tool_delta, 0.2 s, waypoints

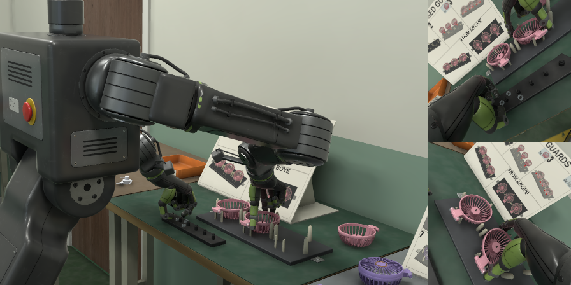R 133 512 1414, 1 100 -1, 40 1 92, 96, tips 15 -12 123, 23 106 124, 6 106 126, -10 40 66, -21 39 59. L -80 544 1473, 0 100 -1, -80 -1 -60, 11, tips 18 -28 106, 18 -65 108, 7 -43 74, -10 -40 66, -22 -39 59. Base. Camera 555, 1 22 98, 100 -3 0

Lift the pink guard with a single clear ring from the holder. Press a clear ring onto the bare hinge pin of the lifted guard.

R500500500500500500493t500507502i500492501m500495500r500500500l500500499 L500500502499499499500t500500500i501500500m500500500r500500500l500500500 B500500500
